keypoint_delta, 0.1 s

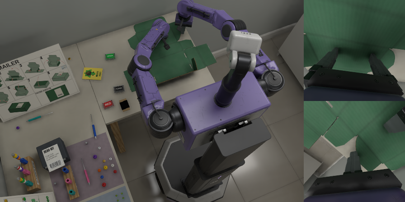R 184 1482 1102, 1 100 0, -98 1 18, 0. L 27 1503 1042, -10 96 26, -93 0 -37, 94. Base. Camera 2321, 0 91 40, 100 0 0

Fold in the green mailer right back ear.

R491499501496501498496500498 L499515501497500497506500499 B500500500
